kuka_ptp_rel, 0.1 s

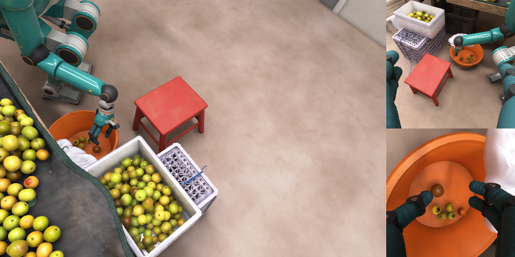R joints 33 0 25 94 -24 -84 111, 321 -406 172, -17 -39 -90, -51 -75 42, 47, tips 0 -32 146, 12 32 147, -12 32 147. L joints 96 53 -16 96 -64 91 -138, 539 51 740, -27 -81 -52, -94 34 -5, 126, tips 0 75 145, 12 -74 147, -12 -74 147. Torso joints 110. Camera 625 -918 1241, 8 50 -86, 99 7 14

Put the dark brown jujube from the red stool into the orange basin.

R: PTP_REL {A1 -0.08, A2 0.49, A3 -1.33, A4 -2.38, A5 -0.64, A6 -0.08, A7 -1.31}
R: GRIP(43.7)
L: PTP_REL {A1 -0.05, A2 0.00, A3 0.00, A4 0.01, A5 -0.01, A6 -0.01, A7 -0.03}
